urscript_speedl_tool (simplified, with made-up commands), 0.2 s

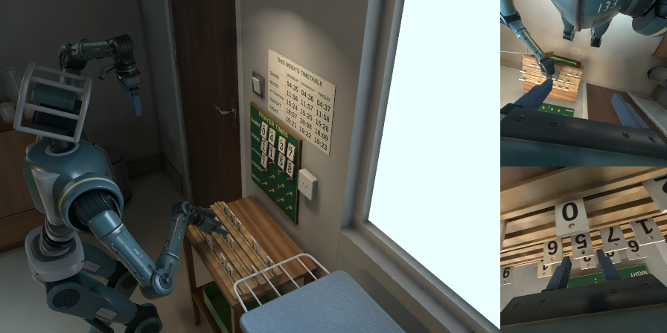R -132 1165 1329, 62 71 34, -47 0 88, 48. L -415 665 1398, 0 100 0, -50 0 86, 110. Camera 1930, -1 55 83, 100 2 0

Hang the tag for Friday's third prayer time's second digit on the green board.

right: speedl(in_tool([0.056, -0.001, 0.057, 0.00, 0.00, 0.00]), a=5)
right: rq_move(144)
left: speedl(in_tool([0.000, 0.000, 0.000, 0.00, 0.00, 0.00]), a=5)
left: rq_move(0)
